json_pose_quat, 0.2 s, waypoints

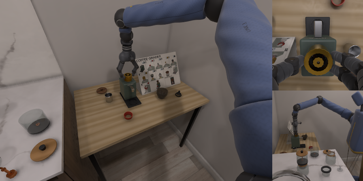R 867 -193 213, 1 1 -100, -8 100 1, 50, tips 0 -37 176, 15 36 178, -15 35 178. Base. Head -17 37. Camera 141 -30 634, 76 -24 -61, -30 -96 0
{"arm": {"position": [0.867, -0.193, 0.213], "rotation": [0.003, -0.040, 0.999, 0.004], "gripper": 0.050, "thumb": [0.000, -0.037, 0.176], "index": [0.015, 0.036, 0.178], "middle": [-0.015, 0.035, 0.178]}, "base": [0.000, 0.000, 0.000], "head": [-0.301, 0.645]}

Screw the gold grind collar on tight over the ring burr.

{"arm": {"position": [0.864, -0.194, 0.213], "rotation": [0.000, 0.175, 0.985, 0.002], "gripper": 0.036, "thumb": [0.000, -0.021, 0.172], "index": [0.015, 0.023, 0.175], "middle": [-0.015, 0.023, 0.175]}, "base": [0.000, 0.000, 0.001], "head": [-0.299, 0.646]}
